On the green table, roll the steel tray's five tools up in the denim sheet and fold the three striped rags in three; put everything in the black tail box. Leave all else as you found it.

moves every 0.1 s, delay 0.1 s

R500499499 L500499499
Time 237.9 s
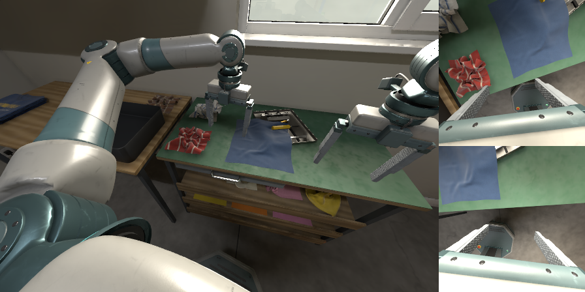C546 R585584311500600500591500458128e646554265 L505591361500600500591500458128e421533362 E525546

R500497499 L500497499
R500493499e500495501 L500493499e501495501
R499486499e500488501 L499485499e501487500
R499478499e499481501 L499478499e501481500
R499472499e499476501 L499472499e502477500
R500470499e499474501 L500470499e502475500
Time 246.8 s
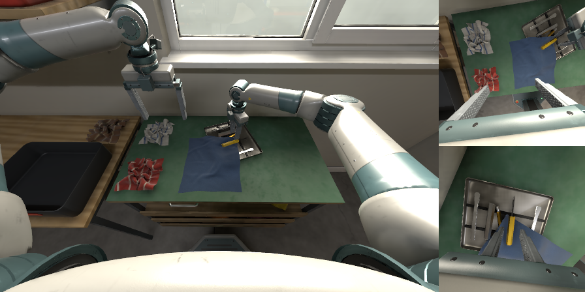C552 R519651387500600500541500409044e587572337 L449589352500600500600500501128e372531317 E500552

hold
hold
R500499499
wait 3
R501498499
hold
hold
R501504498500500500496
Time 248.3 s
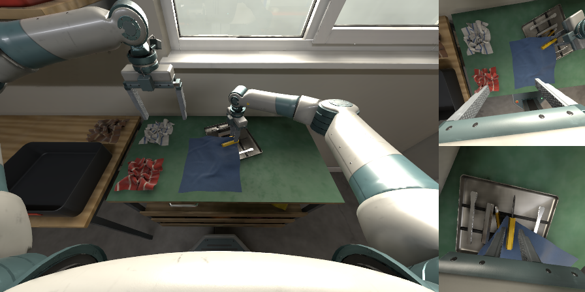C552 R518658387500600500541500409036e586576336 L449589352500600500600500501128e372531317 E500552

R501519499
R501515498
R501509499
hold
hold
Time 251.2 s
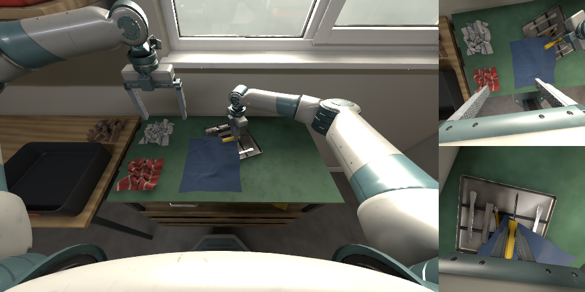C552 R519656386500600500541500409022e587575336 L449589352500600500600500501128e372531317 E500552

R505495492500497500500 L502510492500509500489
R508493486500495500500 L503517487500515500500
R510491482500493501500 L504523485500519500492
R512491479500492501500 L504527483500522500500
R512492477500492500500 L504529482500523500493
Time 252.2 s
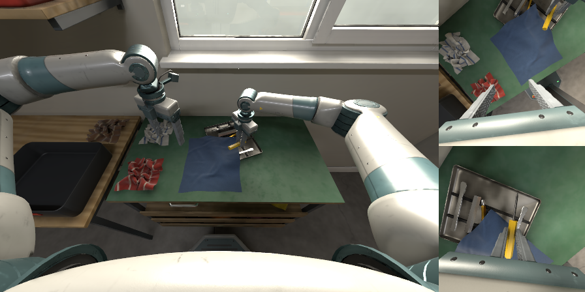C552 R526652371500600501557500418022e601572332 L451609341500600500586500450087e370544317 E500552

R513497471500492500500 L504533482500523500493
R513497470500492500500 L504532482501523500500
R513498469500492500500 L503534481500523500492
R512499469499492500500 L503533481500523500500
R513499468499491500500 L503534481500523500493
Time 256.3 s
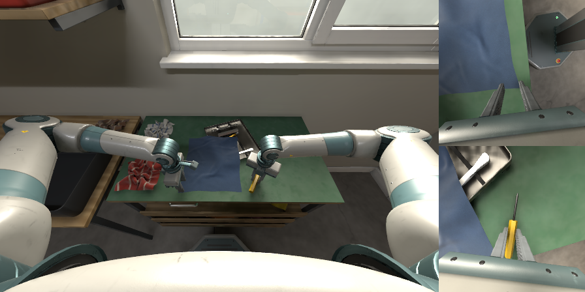C552 R543668328500600500588500453022e625581315 L455662318500600500500500400041e373575317 E500552

hold
hold
R499500499
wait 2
R499500499500500500520
hold
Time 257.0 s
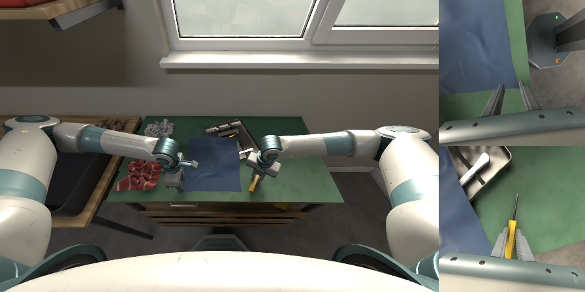C552 R543669328500600500588500453042e624581315 L455662318500600500500500400041e373575317 E500552

R500500499
hold
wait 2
R499485498
R497472497500501500500
R494467496500505500500
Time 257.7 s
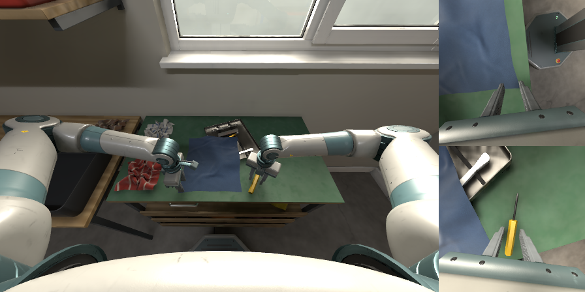C552 R543667328500600500588500453042e624581315 L455662318500600500500500400041e373575317 E500552

R491473496500510500500
R488482494500516500500
R486488494500521500500
R484493492500523500500
R482495491500524500500
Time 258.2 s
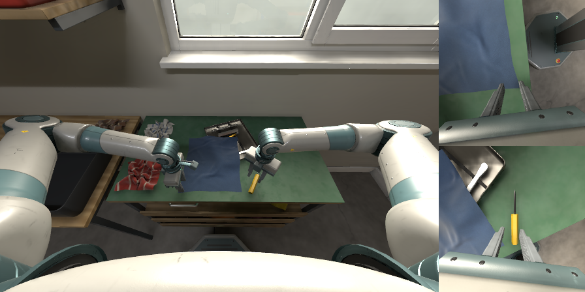C552 R539658326500600500578500437042e623578317 L455662318500600500500500400041e373575317 E500552

R481496491500525500500
R481497491500525500500
R481498491500525500500
R480498491500524500500
R481499491500524500500e482511508
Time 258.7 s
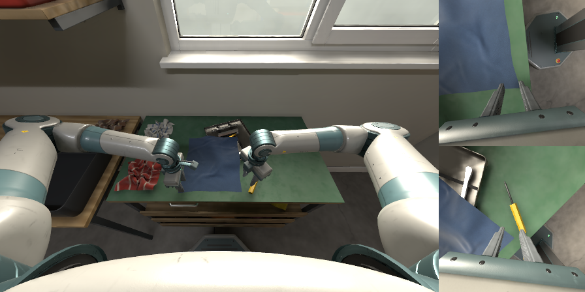C552 R531657323500600500551500414042e616583320 L455662318500600500500500400041e373575317 E500552

R481501492500524500500e482511507
R482504493500524500500
R482508494500524500500
R484511494500522500500
R486512495501520500500
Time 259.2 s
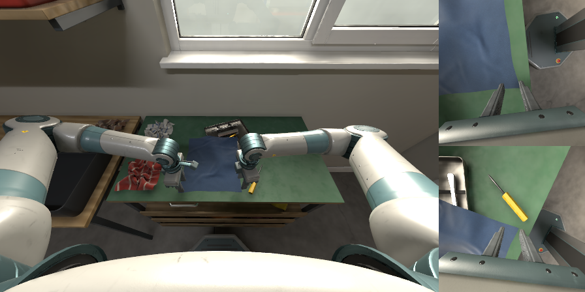C552 R523659320500600500516500401042e607590323 L455662318500600500500500400041e373575317 E500552

R489511496501516500500
R492508497501512501500
R495505497
R498502498
R499500499500501500500
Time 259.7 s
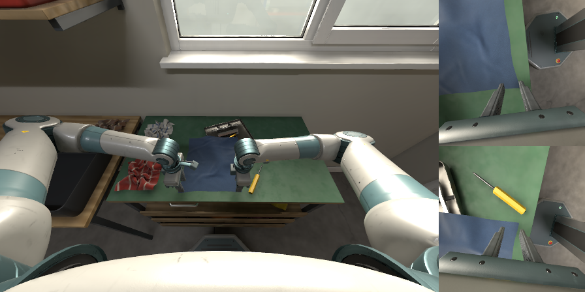C552 R520662319500600500500500400042e604594322 L455662318500600500500500400041e373575317 E500552

hold
hold
hold
R501504499 L500504498
R501510499 L500510498
R501514499 L500514497
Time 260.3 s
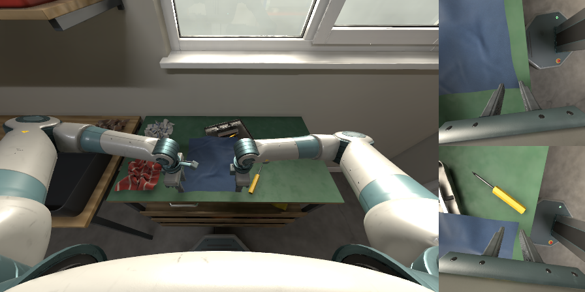C552 R519663319500600500500500400042e604595322 L455662318500600500500500400041e373575317 E500552

R501515500 L500516498
R501515500 L500516498
R501515499 L500515498
R501511499 L500511498
hold
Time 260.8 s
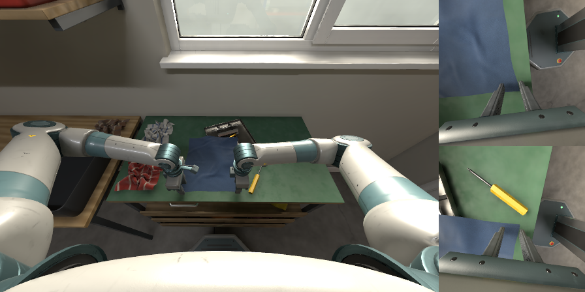C552 R520669319500600500500500400042e604598320 L455669318500600499500499400041e374579316 E500552

hold
hold
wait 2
R500501499 L500501499
R500502499
R500503499 L500502499
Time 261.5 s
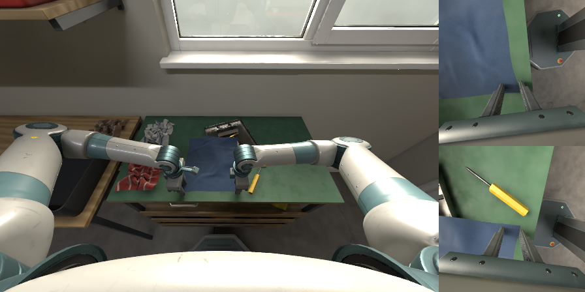C552 R520671319500600500500500400042e604599320 L455671318500600500500500400041e374580315 E500552

R500503499 L500503499
hold
L500502499
hold
R500502499500500500493 L500502499500500500495
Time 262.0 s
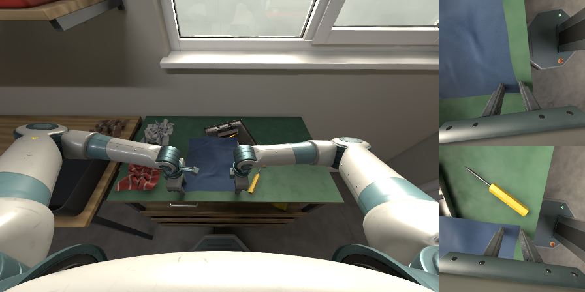C552 R520671320500600500500500400042e604599320 L455671318500600500500500400041e374580316 E500552

hold
hold
L500501497499500500500
R500501499500500500494 L500501497499500500493
hold
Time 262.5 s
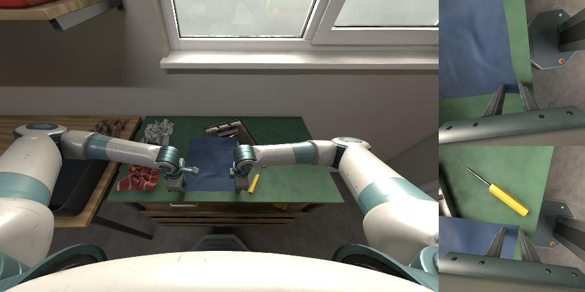C552 R520671320500600500500500400030e604599320 L455671318500600501500501400030e374580315 E500552

L500502497
R500502499
R500502498500500500494 L500502497499500500494
hold
L500501497
hold
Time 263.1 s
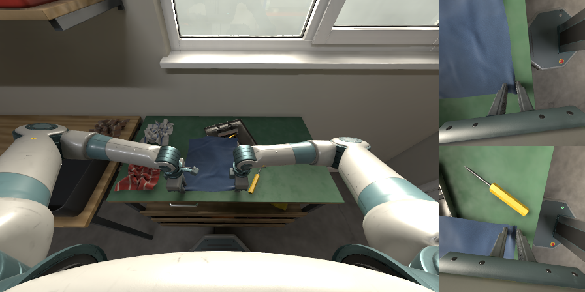C552 R520671320500600501500501400024e604599320 L455671318500600501500501400024e373580315 E500552

R501502498499500500493 L500502497499500500494
hold
hold
L500501497
R501501498500500500494 L500501497499500500493
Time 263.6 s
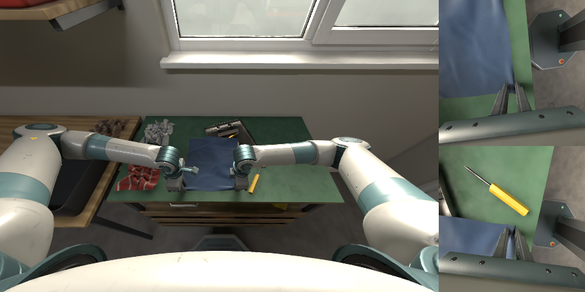C552 R520671320500600500500500400018e604599320 L455671318500600501500501400018e373580315 E500552

R501502498 L500502497
hold
hold
R501502498500500500495 L500501497499500501496
hold
L500502497
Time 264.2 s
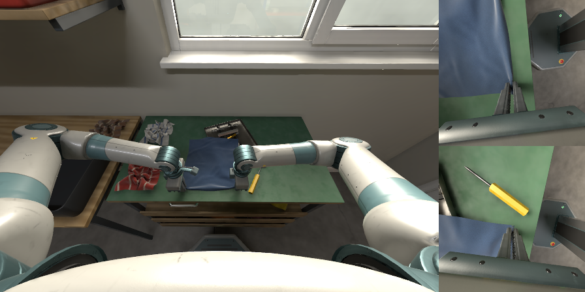C552 R520671320500600501500501400006e604599320 L455671318500600501500501400008e373580315 E500552

hold
hold
hold
hold
L500501497
hold
L500502497
hold
hold
L500501497
hold
hold
L500502497
hold
hold
hold
hold
L500501497
hold
L500502497
hold
hold
hold
L500501497
hold
hold
L500502498
hold
hold
hold
L500501497
hold
hold
L500502497
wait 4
L500501497
hold
hold
L500502498
hold
hold
hold
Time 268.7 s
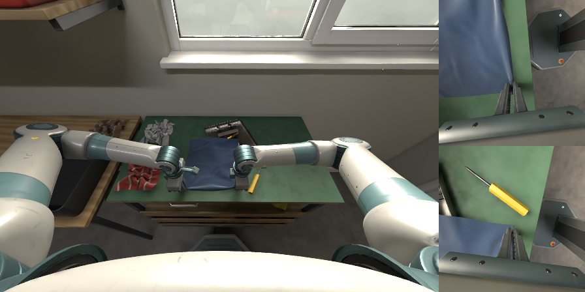C552 R520671320500600501500501400006e604599320 L455671318500600501500501400008e374580315 E500552

L500501497
hold
hold
L500502498
hold
hold
hold
L500501497
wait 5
R501497499 L500496499
R501492500 L500491499
R500487501499500500495 L500485501
R500483501 L501482502
R500482501 L500482502
R500483501 L500483502
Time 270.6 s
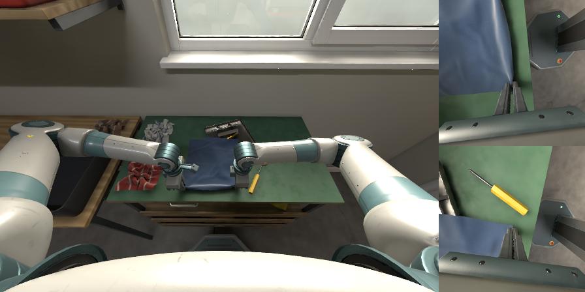C552 R520667320500600500500500400002e604597321 L455666318500600500500500400008e373578315 E500552

R500488501 L500488501
hold
R500497499
hold
hold
hold
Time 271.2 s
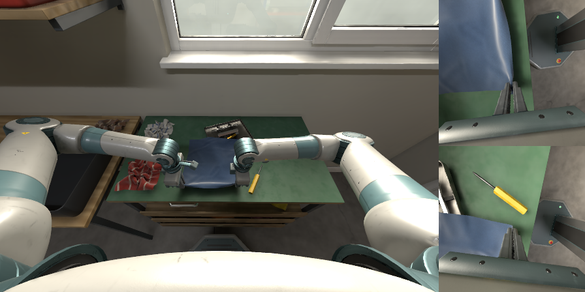C552 R520663320500600500500500400002e604595322 L455663319500600500500500400008e373576316 E500552

R501491503502500500500 L501491503502500500500
R501481507504500500500 L501481507503500500500
R501468513506500500500 L501469514505500500500
R501460516507500500500 L501460518506500500500
R501454519507499500500 L501455522508500500500
R501452521508500499500 L501452523508500500500
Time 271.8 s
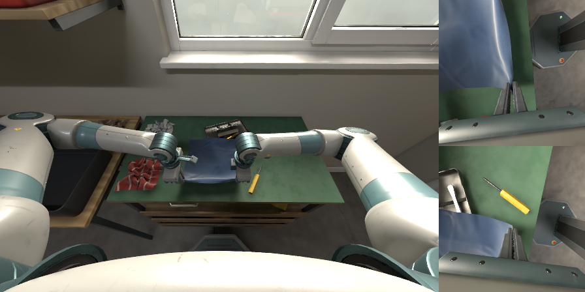C552 R520655324500600505500505400002e604590324 L455655323500600504500504400008e372571317 E500552

R501452522508500499500 L500452523508500500500e497467504
R500452523508500499500 L501452525508500500500
R500452523508500500500 L500452525508500500500
R500452524508500500500e499464511 L501452525508500500500
R501453525508500500500e501452511 L501453526508500500500
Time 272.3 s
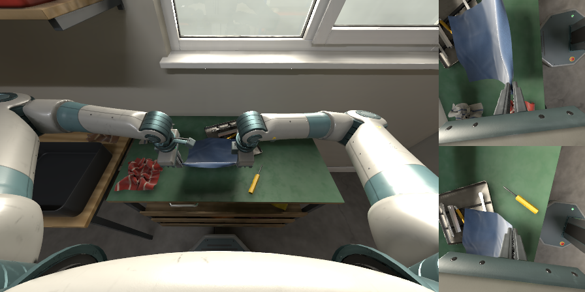C552 R520635333500599516500516401002e603578329 L455635333500599516500516401008e371558318 E500552

R501453526508500500500e501450509 L501453527508500500500
R501453528508500500500e501453507 L500454529508500500500
R500454529508500500500 L501454530508500500500
R500454530508500500500 L501454530508500500500
R501454530508500500500 L501453530508500500500
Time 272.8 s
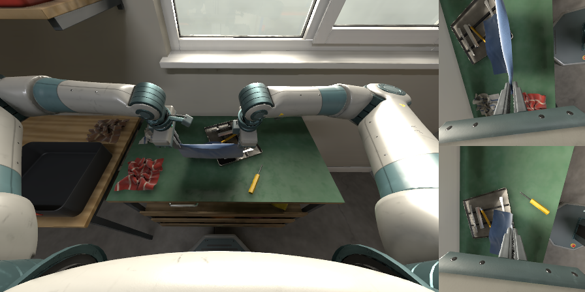C552 R520614346500596528500528404002e604556333 L455614346500596528500528404008e371544318 E500552

R501453528508500500500 L500454528507500500500e503473499
R501453526508500500500 L500453526507500500500
R500452523507500500500e499459499 L501452523507500500500
R500451521506500500500e501454497 L501451520506500500500
R500450519505500500500 L501450518505500500500
